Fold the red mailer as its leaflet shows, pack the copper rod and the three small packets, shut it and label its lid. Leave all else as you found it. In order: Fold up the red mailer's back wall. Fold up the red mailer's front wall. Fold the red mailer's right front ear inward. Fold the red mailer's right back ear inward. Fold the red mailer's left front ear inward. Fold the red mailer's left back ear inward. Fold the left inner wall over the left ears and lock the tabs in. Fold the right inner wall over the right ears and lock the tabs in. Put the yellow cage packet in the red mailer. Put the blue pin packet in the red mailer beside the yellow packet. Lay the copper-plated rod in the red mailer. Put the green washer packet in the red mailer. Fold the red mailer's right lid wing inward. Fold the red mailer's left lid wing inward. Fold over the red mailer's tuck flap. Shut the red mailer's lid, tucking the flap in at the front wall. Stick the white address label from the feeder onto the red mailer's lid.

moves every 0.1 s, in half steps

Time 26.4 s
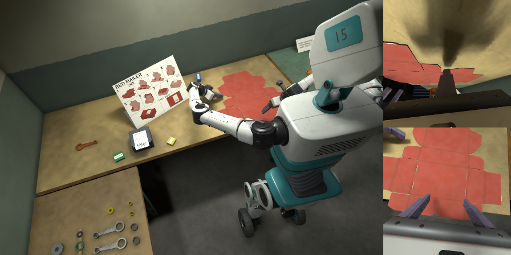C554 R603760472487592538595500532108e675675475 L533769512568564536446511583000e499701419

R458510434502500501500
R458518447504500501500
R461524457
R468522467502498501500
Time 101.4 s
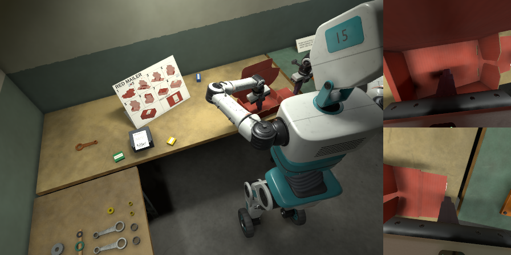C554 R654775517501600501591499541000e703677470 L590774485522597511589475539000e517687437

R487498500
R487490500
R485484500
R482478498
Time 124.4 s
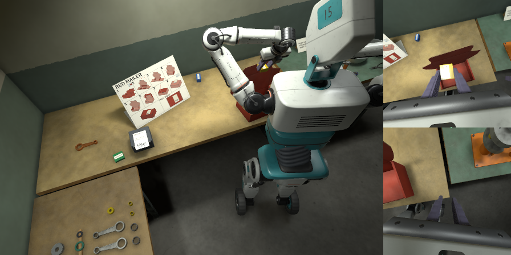C554 R666740492500599514600500501030e735655459 L583694485487589543596501527040e514630457

L563564496498492498500
L542582520498494498500e556508546
L529594535500494498500e548520547
L522596538500492498500e545530551
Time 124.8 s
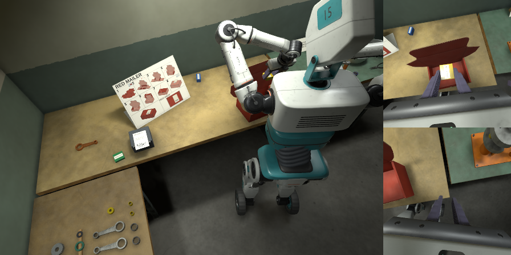C554 R666740492500599514600500501030e735655459 L592713490485590542595501533040e529630467

L522596538500492498500e545536553
L522598540500494498500e547542551
L522598540500494498500
L522596540502492498500
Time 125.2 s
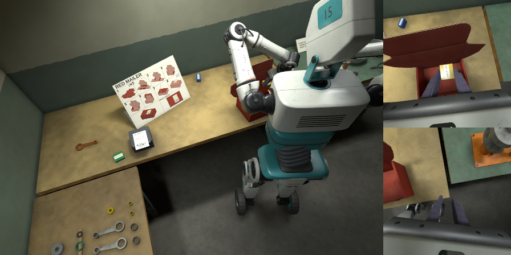C554 R666740492500599514600500501030e735655459 L597734498483590540592500538040e540639478

L518594538502494500500
L511592533500496500500
L504586524
L496580518
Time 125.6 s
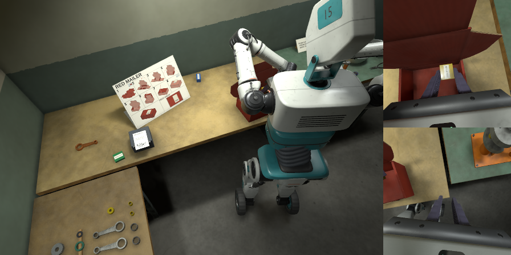C554 R666740492500599514600500501030e735655459 L599753504482590540591500541040e548651486

L495574514e515542515
L495568510
L497558508
L497548506
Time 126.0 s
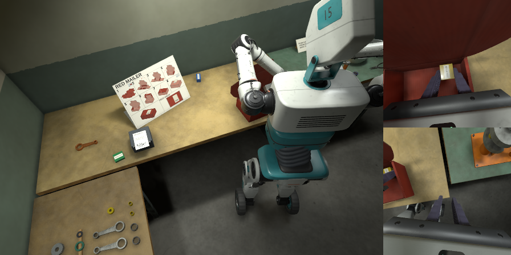C554 R666740492500599514600500501030e735655458 L598768506482590540591500541040e551660489

L498536504
L500522502
L500510500
hold
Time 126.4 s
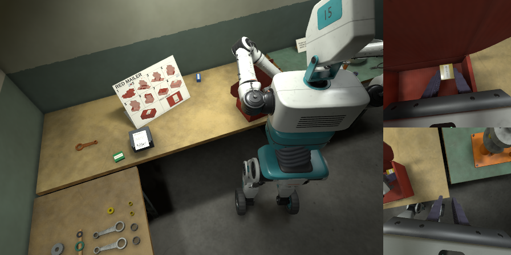C554 R666740492500599514600500501030e735655458 L598772506482590540591500541040e552665490

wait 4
L500498500
hold
hold
hold
L500500500500500500512
hold
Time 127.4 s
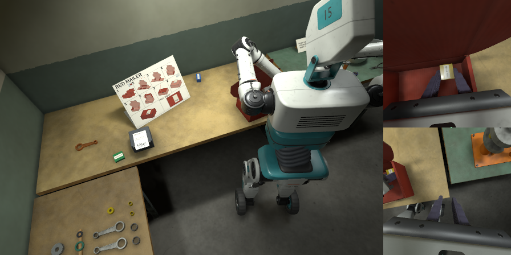C554 R666740492500599514600500501030e735655459 L598772506482590540591500541040e552664490

hold
hold
hold
hold
L500480496
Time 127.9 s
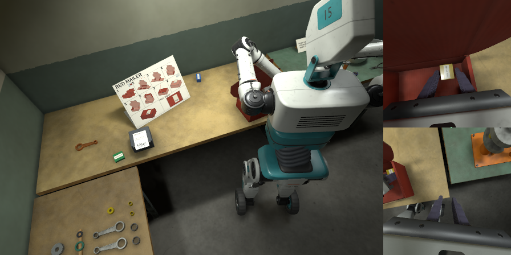C554 R666740492500599514600500501030e735655459 L598772506482590540591500541052e552664490

L503456494
R500498498 L503436492
L503424492
L505412490
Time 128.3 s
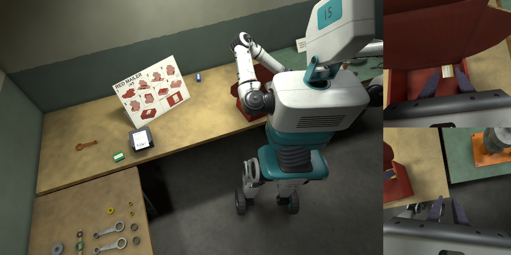C554 R666740492500599514600500501030e735655458 L598759505482590540591500541052e549656488

L505402486500502500500
L501394488502504500500e477432466
L499390492504506502500
L496390496506508503500
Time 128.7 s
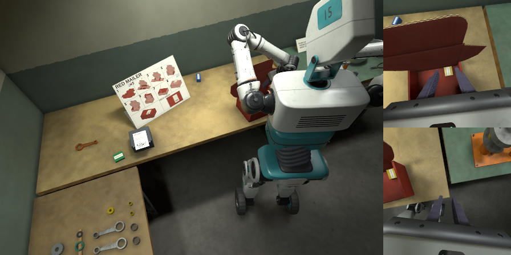C554 R666740492500599514600500501030e735655458 L599736503483589542593499538052e544642481

L494392497506510503500
L494390499506512503500
L494390497506512503500
L494390497506510503500e472460455
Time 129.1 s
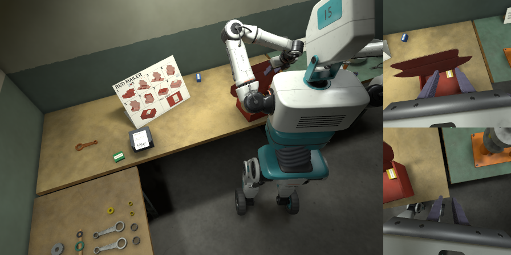C554 R666740492500599514600500501030e735655458 L598711502486587548596499529052e535632471

L496390500506510503500e476462456
L494392499506510503500e476470460
L488402501506510503500e475480463
L471436513504508502500e462496474
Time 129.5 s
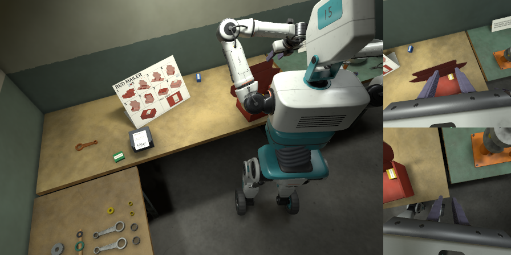C554 R666740492500599514600500501030e735655458 L596688502489584552598499522052e529625462

L449476527504506502500
L430514539
L417540546502502500500
L413548548502502500500
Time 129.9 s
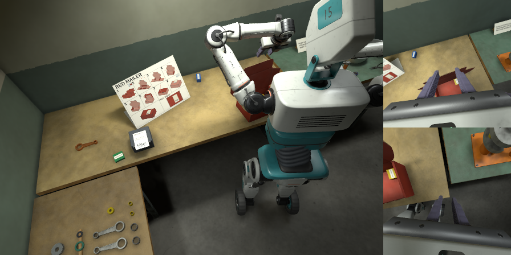C554 R666740492500599514600500501030e735655458 L582689509490583554598500518052e515633460

L411548548502502500507e426556479
L413546548502502500500e430556473
L413546548502502502500e436558472
L413548548502502502500e443560470
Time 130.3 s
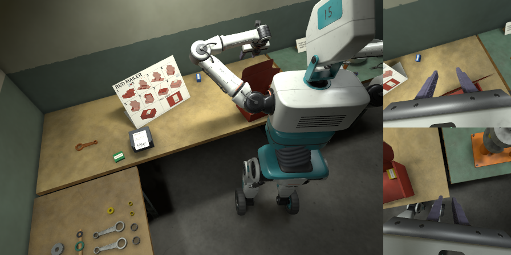C554 R666740492500599514600500501030e735655458 L563699520491583555599500516059e499646455

L413546548502502500500e449558467
L411546548502502500500e455556466
L413546548502502500500e463550466
L413546548502502500500e471544469
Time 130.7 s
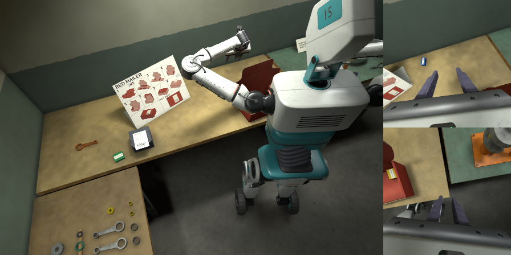C554 R666740492500599514600500501030e735655458 L544710531492582556599499514059e489658447

L413546548502502502500
L413546546502502502500
L413546546502502500500
L413546548502502500500
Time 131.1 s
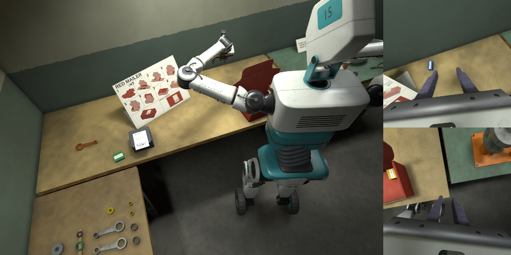C554 R666740492500599514600500501030e735655458 L524720541493582557599500512059e484666442

L413548546504502500500
L420556539504504500500
L427566527504506500500
L434578514504506500500
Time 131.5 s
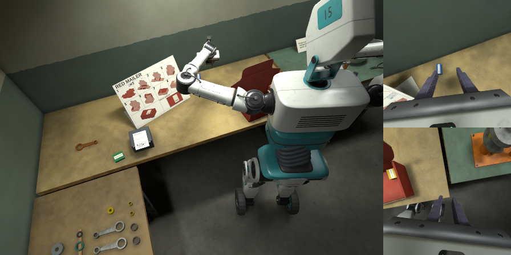C554 R666740492500599514600500501030e735655458 L507733549495581559600500509059e483672440

L441586506506506501500e493520485
L449586507506506501500
L461578510504506500500
L477562514
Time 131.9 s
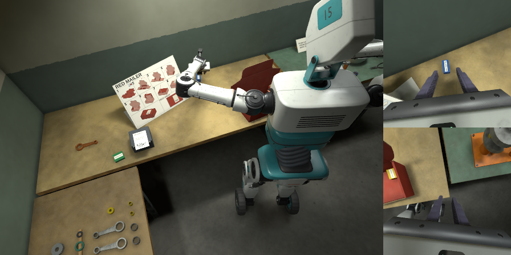C554 R666740492500599514600500501030e735655458 L495751551498579561600500504059e482676439

L493542515
L499524510
hold
L500502500
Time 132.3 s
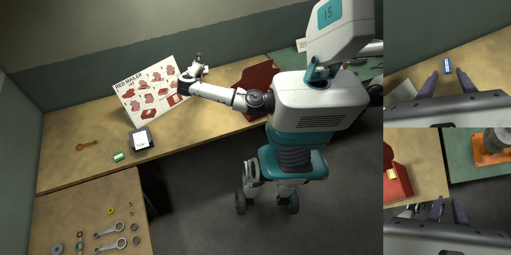C554 R666740492500599514600500501030e735655458 L494757553498579561600500504059e483677442

L500500500
hold
hold
L501514512
L500532522
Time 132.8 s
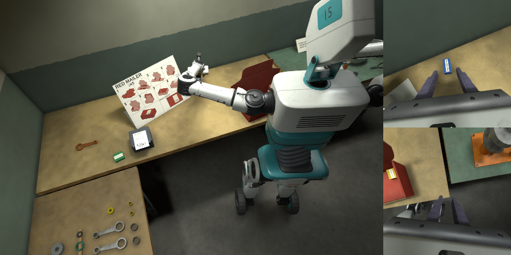C554 R666740492500599514600500501030e735655458 L494758554498579562600500504059e484678444

L501544530
L501544532
L499540532
L499536528
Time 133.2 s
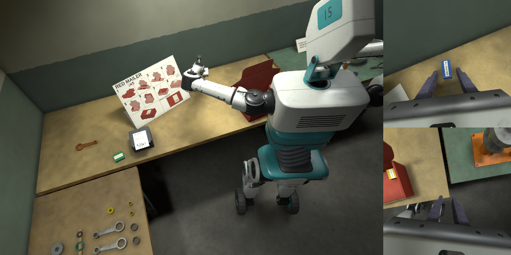C554 R666740492500599514600500501030e735655458 L494767560498579561600500504059e488681453

L500528522
L499518514
L497508508
hold
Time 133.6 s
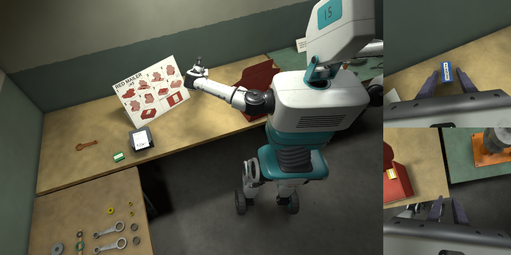C554 R666740492500599514600500501030e735655458 L494772564498579561600500504059e491683457

hold
L500498500500498500496
hold
hold
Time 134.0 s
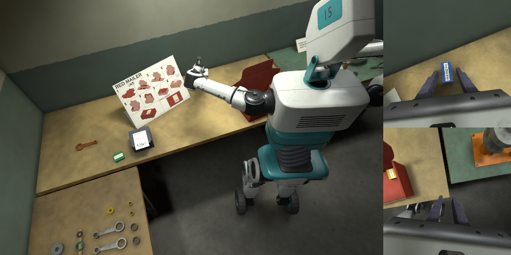C554 R666740492500599514600500501030e735655458 L494772564497579561600500505059e491683457

hold
hold
L502500500500500500496
hold
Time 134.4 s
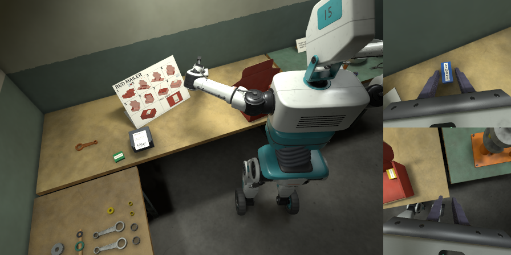C554 R666740492500599514600500501030e735655458 L494772564497579561600500505051e491683457

L500500500500500500496
hold
L498500500500500500496
hold
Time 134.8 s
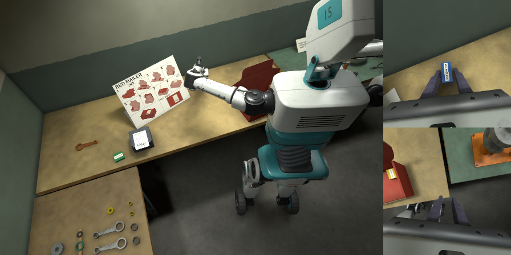C554 R666740492500599514600500501030e735655458 L494772564497579561600500505043e491683457

L500500500500500500496
hold
L500500500500500500496
hold
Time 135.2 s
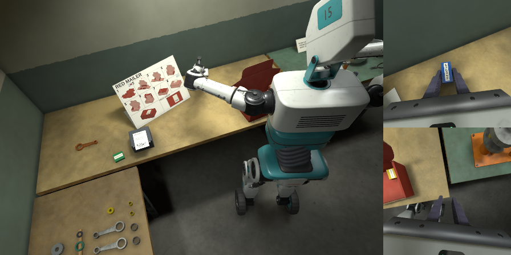C554 R666740492500599514600500501030e735655458 L494772564497579561600500505035e491683457

L500500500500500500496
hold
L500500500500500500496
hold
L500500500500500500496
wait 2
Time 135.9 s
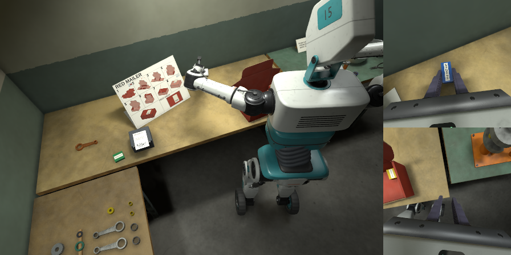C554 R666740492500599514600500501030e735655458 L494772564497579561600500505031e491683457

L500488496
L501474490
R500500500e500498500 L501448488e484472474
L502424480e479466464
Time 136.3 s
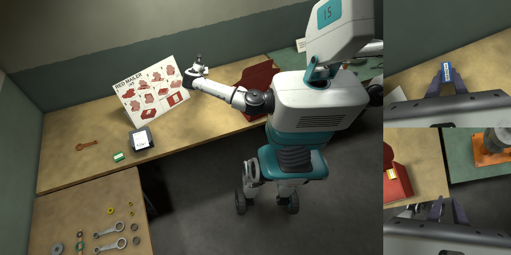C554 R666740492500599514600500501030e735655458 L494767562497579561600500505031e489680454

L505406472e475468451
L509400469500500500500e477472452
L515396465496496500500
L522396462494494499500
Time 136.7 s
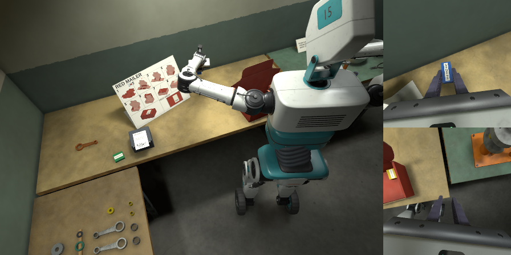C554 R666740492500599514600500501030e735654459 L496747556496580560600500506031e484674444

L526398460494494497500
L526400460494494497500
L526400460492494499500
L528398460492494499500
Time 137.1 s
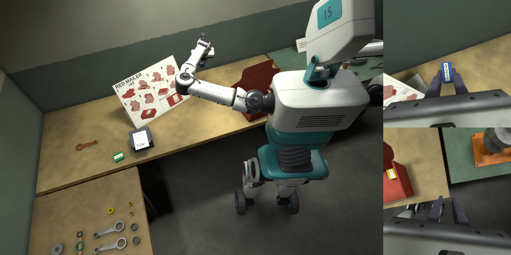C554 R666740492500599514600500501030e735654459 L501723546494584554599500512031e482670438

L528398458494494497500
L526400458494494497500e505468494
L526400458492494499500
L528398458492494499500
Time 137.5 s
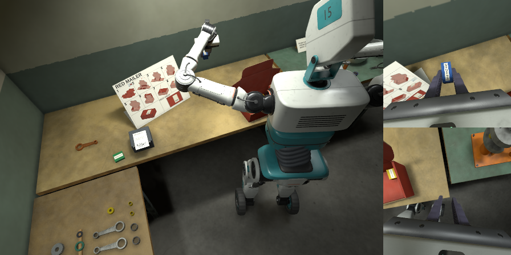C554 R666740492500599514600500501030e735655459 L506705538493587550599499516031e483664437

L528398458492494499500
L526398460492494499500
L528398460492492499500
L528400458494492499500e523448510
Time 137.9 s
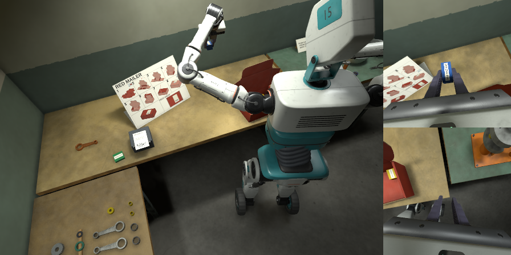C554 R666740492500599514600500501030e735655459 L513681528491590543598500522031e486655439

L528400456494494497500e526446506
L530404457492494497500e527448507
L543424452492494499500e526454504
L558450443494494499500e518464498
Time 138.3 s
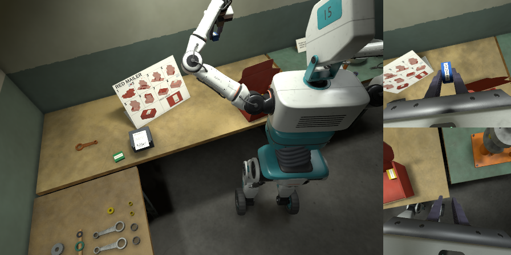C554 R666740492500599514600500501030e735654459 L521664517490592537597500526031e492644440

L571474434496496500500e513476493
L579490431496496500500e511480493
L583498430496496498500e513478495
L583498428494496497500e515474495
